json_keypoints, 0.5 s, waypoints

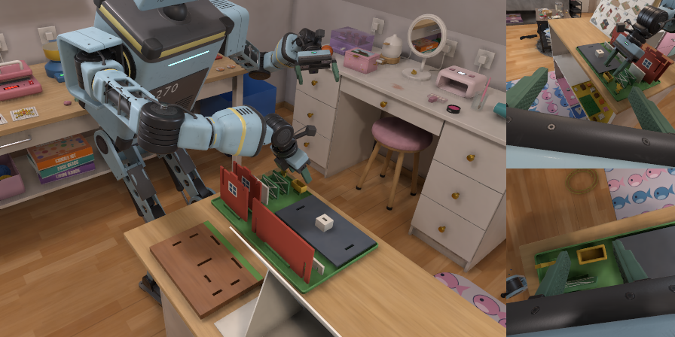R 562 48 840, 16 48 -86, 96 -29 1, 58. L 443 320 1023, 65 -69 -31, -75 -66 -9, 110. Base. Camera 1041 -848 1551, -48 66 -57, 79 61 4
{"right": {"points": [543.5, -9.0, 943.3, 524.9, 59.8, 839.2, 599.5, 37.1, 840.0]}, "left": {"points": [365.3, 403.5, 1060.3, 394.4, 277.4, 1017.1, 491.7, 362.9, 1028.4]}, "base": [0.0, 0.0, 0.000]}

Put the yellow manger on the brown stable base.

{"right": {"points": [543.6, -6.8, 896.1, 522.4, 61.9, 792.4, 597.4, 40.5, 792.2]}, "left": {"points": [365.6, 403.5, 1059.8, 394.7, 277.4, 1016.5, 491.9, 362.9, 1027.7]}}
